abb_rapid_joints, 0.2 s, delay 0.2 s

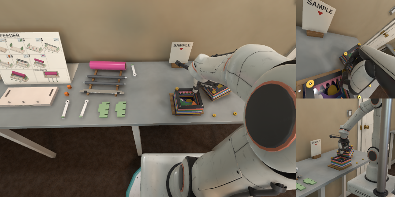R joints 7 -5 136 -60 32 72, 515 -122 862, 1 0 -100, 71 -70 0, 0, tips 24 51 154, 26 82 156, 9 62 97, -14 58 86, -30 57 78. Torso joints 417. Base. Head 0 54. Camera 13 156 1473, 58 0 -81, 0 -100 0
MoveAbsJ [7.4,-4.7,135.8,-60.2,31.6,72.0], vmax, fine, tool0;
g_MoveTo 0.0;
Set_thumb [24.4,51.3,153.7];
Set_index [26.2,82.3,156.3];
Set_middle [9.1,62.0,96.8];
Set_ring [-13.7,58.3,85.7];
Set_little [-30.4,57.3,77.6];
Set_torso [416.6];
Set_base [0.0,0.0,0.0];
Set_head [-0.1,54.4];

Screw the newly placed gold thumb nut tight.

MoveAbsJ [1.8,-0.3,131.4,-64.9,48.4,86.1], vmax, fine, tool0;
Set_thumb [24.4,53.9,152.9];
Set_index [26.0,79.5,155.1];
Set_middle [9.1,62.0,99.0];
Set_ring [-13.8,58.8,86.6];
Set_little [-30.2,56.7,79.2];
